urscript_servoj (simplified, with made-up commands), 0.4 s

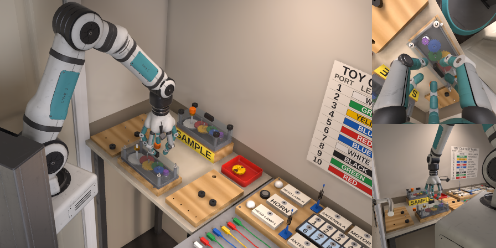R joints 18 18 121 0 41 -88, 483 -134 927, 0 0 -100, 34 94 0, 50, tips 0 -33 147, 31 -10 147, 20 27 146, -20 26 146, -31 -10 146. Torso joints 667. Base. Camera -640 -737 1928, 75 34 -58, 45 -89 7
servoj([0.3107, 0.3139, 2.1077, 0.0073, 0.7154, -1.5387])
rq_move(174)
set_thumb([0.000, -0.033, 0.147])
set_index([0.031, -0.010, 0.147])
set_middle([0.020, 0.027, 0.146])
set_ring([-0.020, 0.026, 0.146])
set_little([-0.031, -0.010, 0.146])
set_torso([0.667])
set_base([0.000, 0.000, 0.0000])

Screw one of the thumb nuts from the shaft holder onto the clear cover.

servoj([0.4980, 0.3317, 2.0533, -0.0014, 0.7595, -1.7438])
set_thumb([0.000, -0.033, 0.146])
set_index([0.030, -0.010, 0.146])
set_ring([-0.020, 0.027, 0.146])
set_base([0.000, 0.000, 0.0001])
